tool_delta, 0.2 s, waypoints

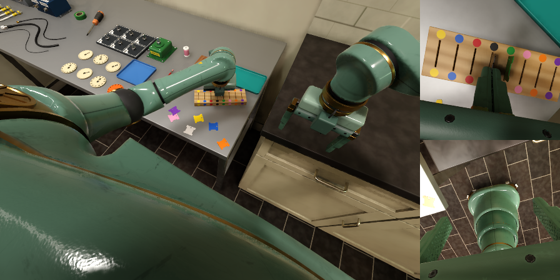R 236 386 222, 0 100 0, 85 0 -53, 110. L 30 547 511, -2 93 37, 100 1 4, 0. Camera 605, 0 88 47, 100 0 0

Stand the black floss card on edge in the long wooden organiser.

R500500500 L498500501500496500500
